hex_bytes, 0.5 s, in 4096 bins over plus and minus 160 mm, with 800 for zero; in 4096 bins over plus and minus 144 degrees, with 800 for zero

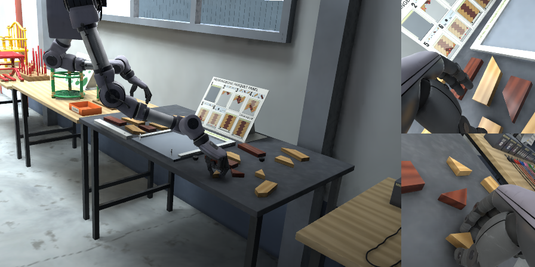R 108 594 1361, 7 100 -1, 97 -7 -23, 20, tips 15 28 124, 22 64 125, 5 63 125, -11 40 66, -27 37 60. L -292 468 1956, 0 100 0, -98 0 -22, 60, tips 15 -9 124, 24 -84 125, 5 -84 125, -14 -85 122, -36 -85 110. Base. Camera 613, 2 30 95, 100 -7 0

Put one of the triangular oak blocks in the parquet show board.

800800800800800800FDC8128837E87FA7C87F58007B37E98007FA7EB8008007E3800800800800800800600800800800800800800800800800800800800800800800800800800
